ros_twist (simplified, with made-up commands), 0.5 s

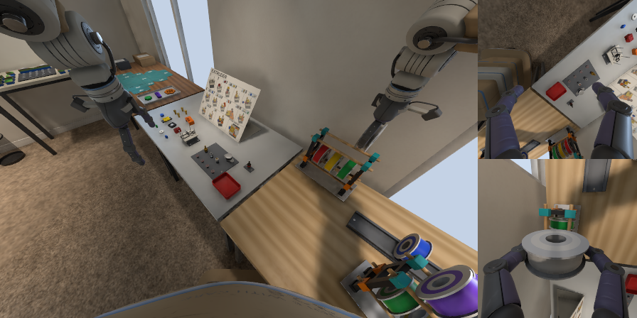R 503 -400 1075, 14 -19 -97, -64 73 -24, 82, tips 0 -53 146, 0 46 146. L 422 267 1107, 17 0 -99, 98 12 17, 115, tips 0 66 146, 0 -65 146. Base. Camera 99 2 1398, 67 2 -74, 3 -100 0

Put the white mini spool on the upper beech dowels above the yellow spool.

right_twist: {linear: {x: 0.098, y: 0.031, z: -0.076}, angular: {x: -0.08, y: -0.09, z: -0.01}}
right_gripper: {position: 0.067}
right_thumb: {thumb_x: 0.000, thumb_y: 0.000, thumb_z: 0.000}
right_index: {index_x: 0.000, index_y: 0.000, index_z: 0.000}
left_twist: {linear: {x: 0.000, y: 0.001, z: 0.000}, angular: {x: 0.00, y: 0.00, z: 0.00}}
left_gripper: {position: 0.115}
left_thumb: {thumb_x: 0.000, thumb_y: 0.000, thumb_z: 0.000}
left_index: {index_x: 0.000, index_y: 0.000, index_z: 0.000}
cmd_vel: {linear: {x: 0.000, y: 0.000}, angular: {z: 0.000}}
